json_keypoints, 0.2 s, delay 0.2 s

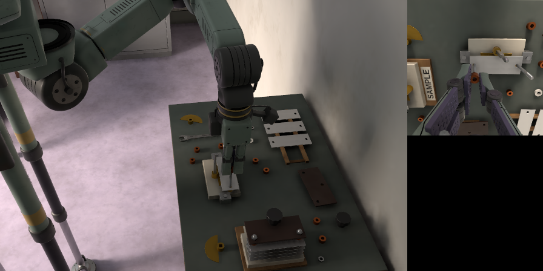R 528 -266 877, 0 0 -100, 24 97 0, 11. Base. Camera 260 -808 1528, 26 68 -69, 93 -36 -1
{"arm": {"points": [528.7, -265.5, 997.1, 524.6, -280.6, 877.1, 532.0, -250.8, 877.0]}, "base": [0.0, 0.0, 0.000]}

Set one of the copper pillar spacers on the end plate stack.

{"arm": {"points": [528.7, -266.0, 986.1, 524.7, -280.2, 866.2, 531.5, -252.5, 866.1]}, "base": [-0.2, 0.0, 0.000]}
